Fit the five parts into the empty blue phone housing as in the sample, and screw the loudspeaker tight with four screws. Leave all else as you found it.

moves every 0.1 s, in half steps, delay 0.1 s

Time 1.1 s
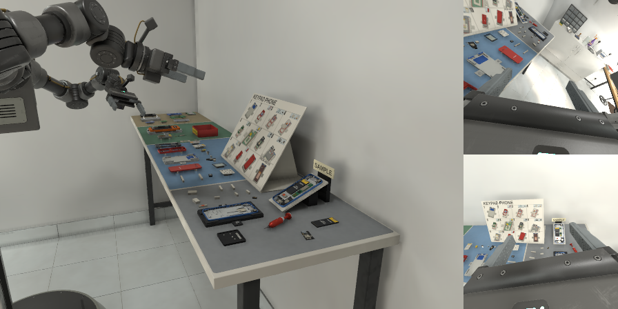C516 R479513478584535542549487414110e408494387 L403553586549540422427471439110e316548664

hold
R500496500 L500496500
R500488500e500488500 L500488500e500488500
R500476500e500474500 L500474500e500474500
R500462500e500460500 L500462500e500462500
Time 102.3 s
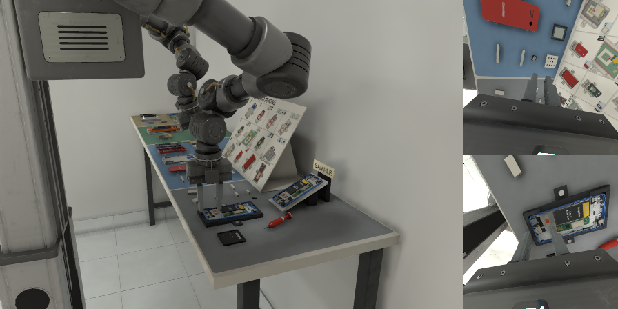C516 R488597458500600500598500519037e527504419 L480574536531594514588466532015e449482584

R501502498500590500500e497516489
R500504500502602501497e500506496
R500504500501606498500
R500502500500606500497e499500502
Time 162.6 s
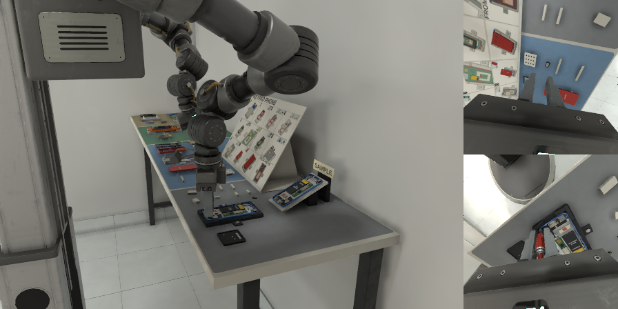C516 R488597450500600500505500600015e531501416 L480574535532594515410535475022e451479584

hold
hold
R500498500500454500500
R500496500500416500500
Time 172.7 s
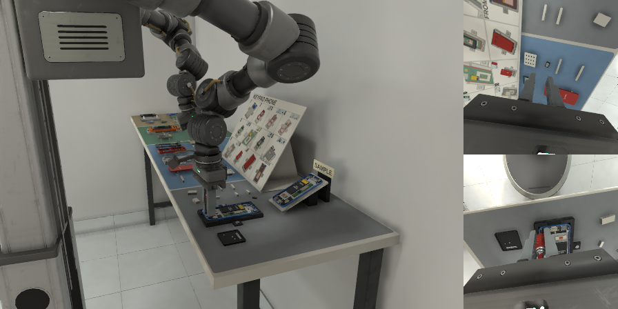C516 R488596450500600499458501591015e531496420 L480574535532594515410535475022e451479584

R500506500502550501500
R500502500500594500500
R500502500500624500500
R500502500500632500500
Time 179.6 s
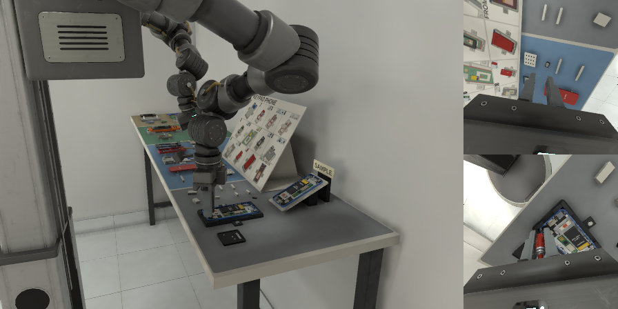C516 R488597450500600499541501591015e531503415 L480574535532594515410535475022e451479584

R500504500501632498500e497520486
R500504500502634501500e498512492
R500504500502632501500e500504496
R500504500502632501500e499504497
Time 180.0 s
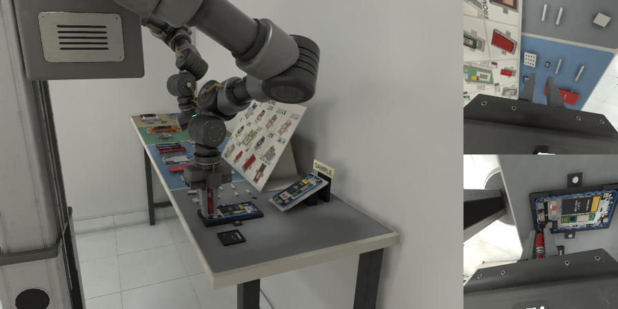C516 R488597450500600500597500526015e531505413 L480574535532594515410535474022e451479584

R500504500500632500500e498504499
R500504500500632500500e498504499
R501504498500634500500e498504499
R501504498500634500500e499502497
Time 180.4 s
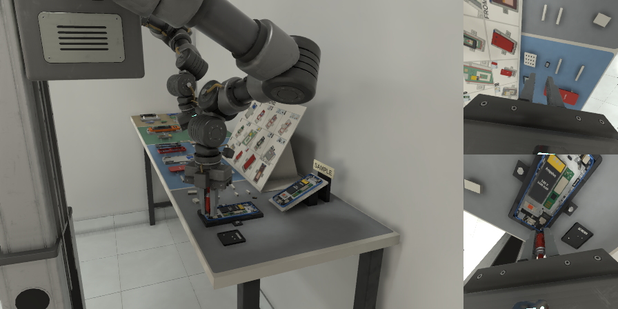C516 R488597450500600500581500442015e530506413 L480574535532594515410535475022e451479584

R501504498500634500500e499502497
R501504498500634500500e498502499
R501504498500632500500e501498503
R501504498500632500500e500502500
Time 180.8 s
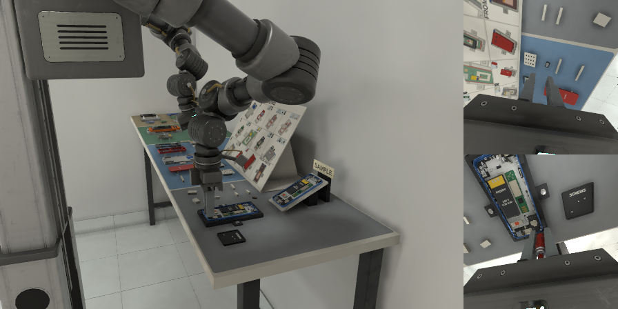C516 R488597450500600500505500400015e530505413 L480574535532594515410535474022e451479584

R501504498500632500500e499500502
R501504498500632500500e497506498
R501504498500632500500e499500502
R501504498500632500500e499506497
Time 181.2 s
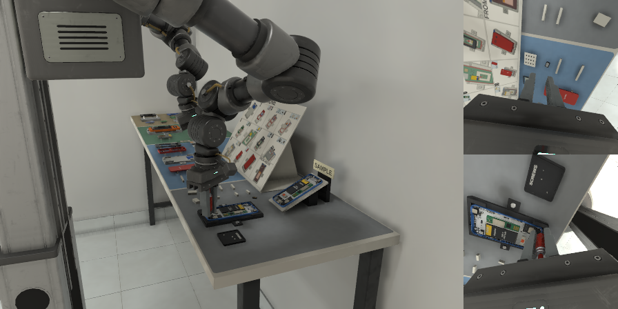C516 R488597450500600500425500433015e530505413 L480574535532594515410535475022e451479584

R501504498500632500500e499500502
R500504500500632500500e498506496
R500504500500634500500
R501504498500626500500e497516489
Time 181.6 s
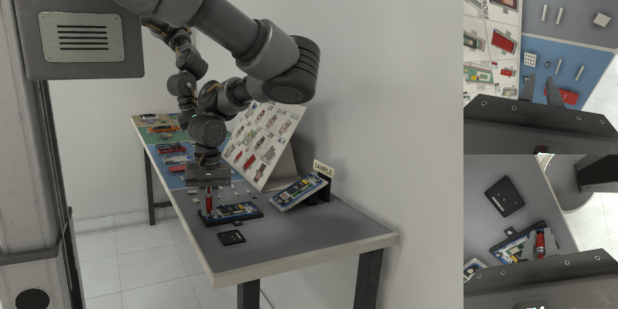C516 R488597450500600500401500516015e530507412 L480574535532594515410535475022e451479584

R501504498502584501500
R501504498500536500500
hold
hold
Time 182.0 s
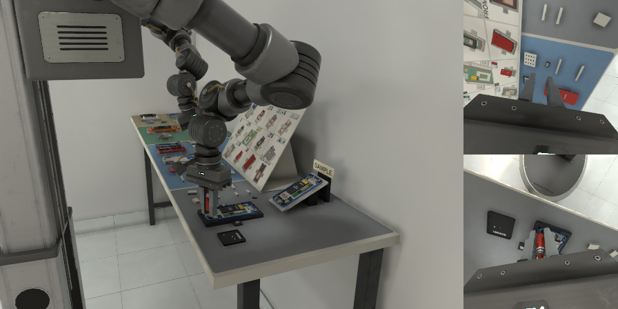C516 R488597450500600500420500560015e530508412 L480574535532594515410535475022e451479584

hold
R501500498
R501496498500492500500
R500496500500450500500
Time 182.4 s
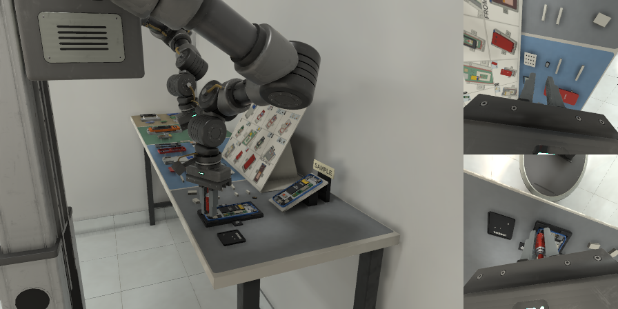C516 R488597450500600500419500559015e530508412 L480574535532594515410535475022e451479584

R500496500500404500500e506472518
R500498500500376500500
R500498500500370500500
R498500499500368500500e504466524
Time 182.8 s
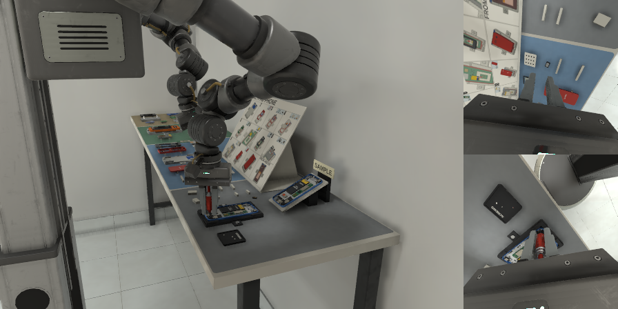C516 R488596450500600500401500490015e531502415 L480574535532594515410535475022e451479584

R500500500500368500500e503480514
R500500500500370500500e501492506
R500500500500368500500e499504497
R500500500500368500500e499498502
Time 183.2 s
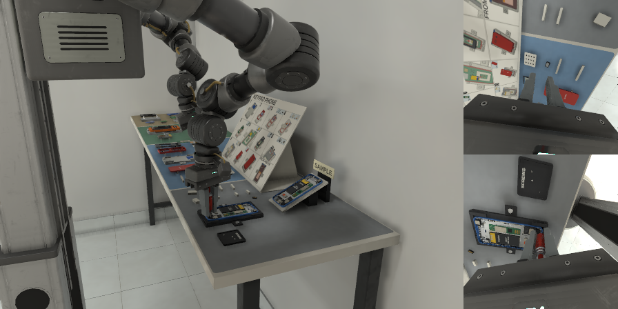C516 R488596450500600500446500416015e531500417 L480574535532594515410535475022e451479584

R500500500498370499500e498504499
R500498500498370499500e497504501
R500500500500370500500e501502498
R500500500500368500500e500500500
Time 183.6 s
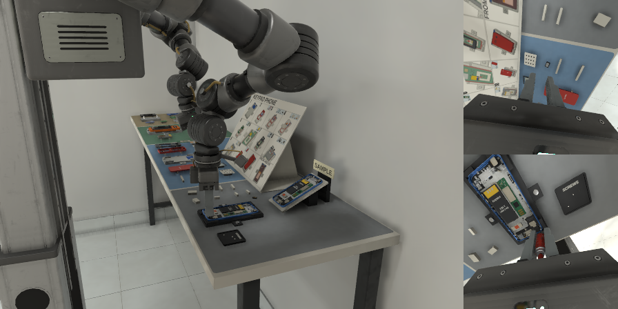C516 R488596450500600500531500405015e531500417 L480574535532594515410535474022e451479584

R500500500500368500500e501500498
R500500500500368500500e500498500
R500500500500370500500e502496501
R498500499500368500500e501502498
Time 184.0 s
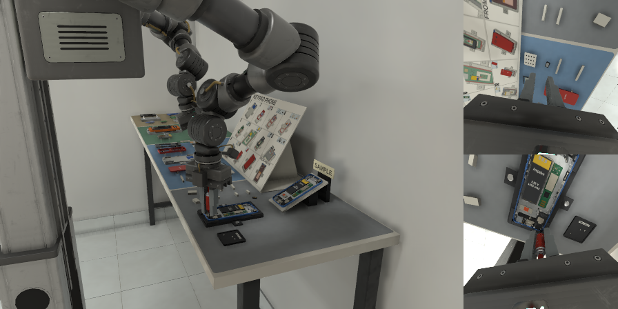C516 R488596450500600500594500465015e531500417 L480574535532594515410535475022e451479584

R498500499500368500500e500500500
R498500499500368500500e499502497
R500498500500370500500e502496501
R501500498500370500500e500504496
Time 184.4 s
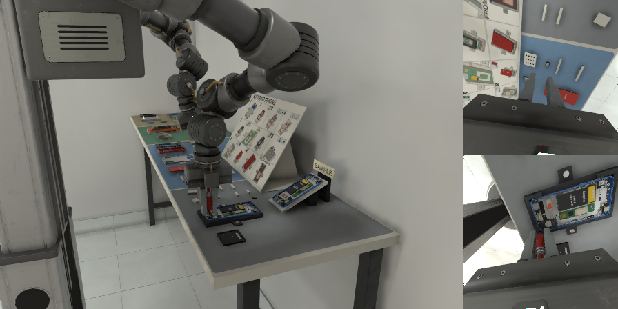C516 R488596450500600500586500550015e531500417 L480574535532594515410535474022e451479584

R501500498500368500500e501496503
R501500498498368499500e498504499
R500498500498368499500
R498500499500370500500
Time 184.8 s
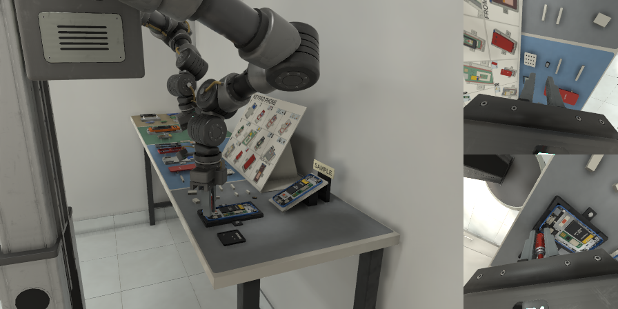C516 R488596450500600500514500599015e531499417 L480574535532594515410535475022e451479584

R500500500500378500500
R500500500500420500500
R500498500500464500500
R498502499
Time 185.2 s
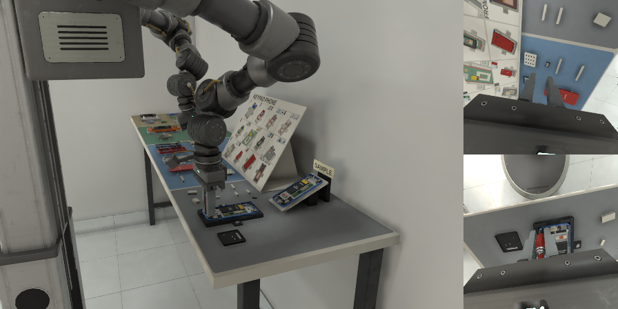C516 R488596450500600500458500591015e531495420 L480574536532594515410535475022e451479584

R500504500500508500500
R500504500500550500500
R500502500500596500500
R500502500500622500500
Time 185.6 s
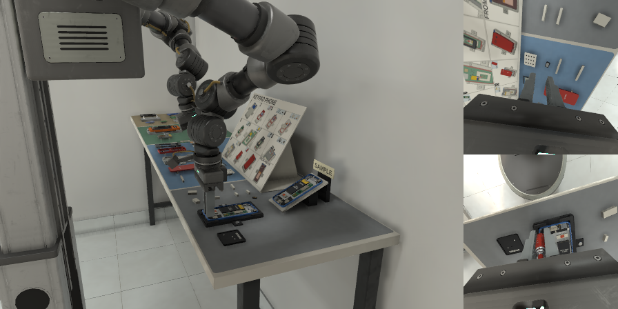C516 R488597450500600500487500599015e531498419 L480574535532594515410535475022e451479584

R500502500502630501500
R501504498502630501500
R501504498502632501500e496528479
R501504498500630500500
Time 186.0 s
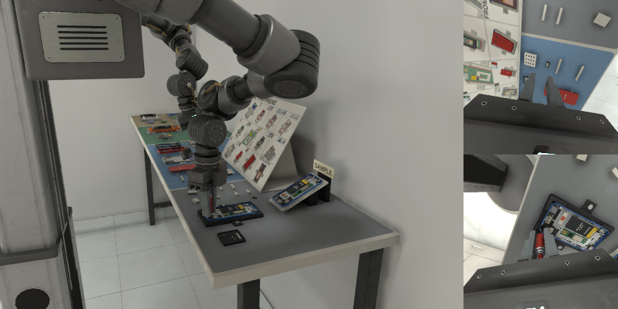C516 R488597450500600500568500573015e531504414 L480574535532594515410535475022e451479584

R500504500500632500500e498508496
R500504500500632500500
R500504500500632500500e499500502
R500504500500632500500e499504497
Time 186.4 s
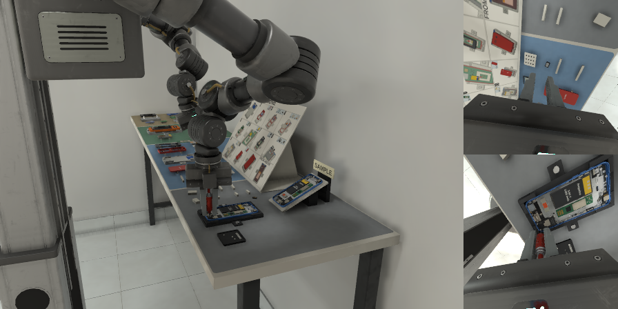C516 R488597450500600500600500492015e530506413 L480574535532594515410535475022e451479584

R500504500502630501500e502496501
R498504499502632501500e500504496
R498504499500632500500e500500500
R498504499500632500500e497508498
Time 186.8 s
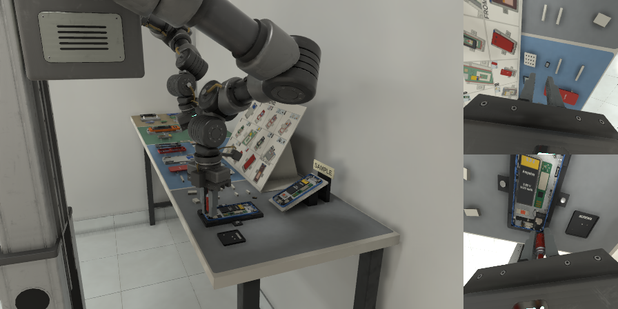C516 R488597450500600500557500418015e530506413 L480574535532594515410535475022e451479584

R500504500500632500500e499502502
R500504500502632501500e500500500
R500504500502632501500e500498500
R500504500500632500500e500500500
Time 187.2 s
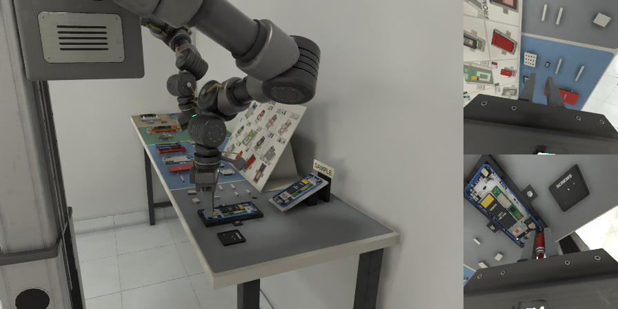C516 R488597450500600500471500404015e530505413 L480574535532594515410535475022e451479584

R500504500500630500500e501502498
R500504500500630500500e499504497
R500504500502632501500e499504497
R500504500502632501500e499502497
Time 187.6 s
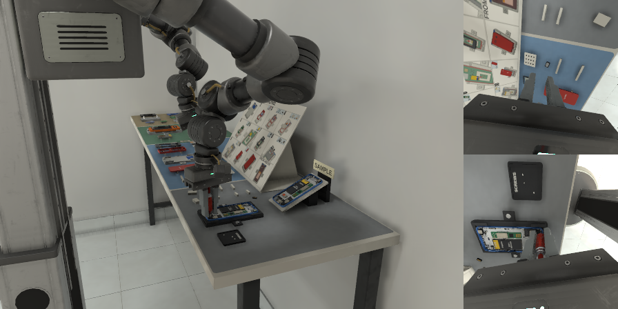C516 R488597450500600500407500462015e530506413 L480574535532594515410535474022e451479584

R500504500502630501500e501502498
R500504500500632500500
R500504500500624500500
R501504498500582500500
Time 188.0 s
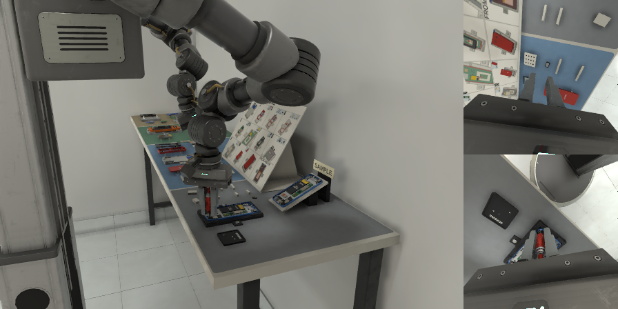C516 R488597450500600499412500547015e530508412 L480574535532594515410535474022e451479584

hold
R501504498500508500500
hold
hold
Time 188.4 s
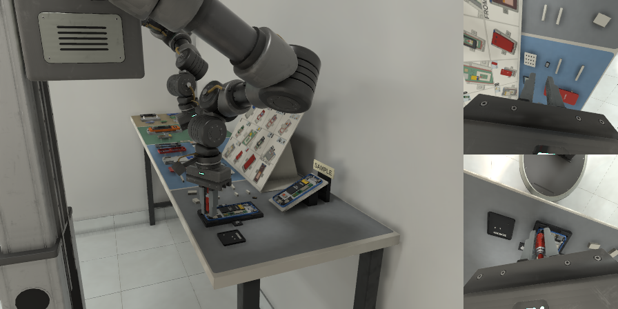C516 R488597450500600500421500561015e529509411 L480574535532594515410535475022e451479584

hold
R500500500e503488507
R501496498500490500500e507472516
R502492497500450500500e512458522
R504488493500404500500e515454521
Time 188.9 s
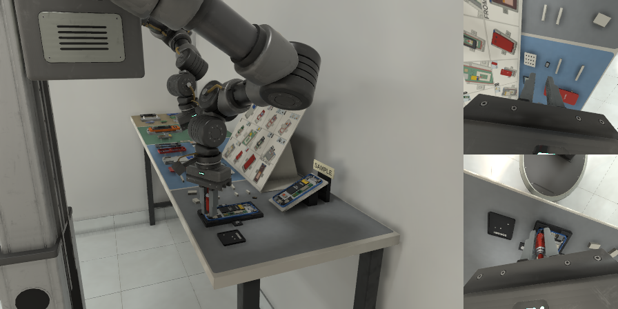C516 R488597450500600500418500557015e531505413 L480574535532594515410534475022e451479584

R505488491500378500500e512466512
R505488489500374500500
R507490485500372500500
R511494481500370500500
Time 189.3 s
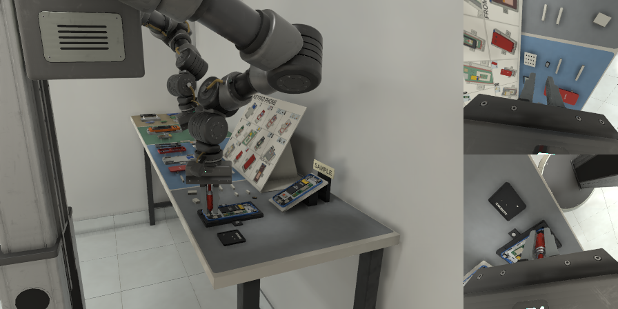C516 R489594448500600500402500481015e533498415 L480574535532594515410535475022e451479584

R516496474498370499500
R518498467498372499500e520484479
R520500463500372500500e523496462
R520500463500374500500e522494464
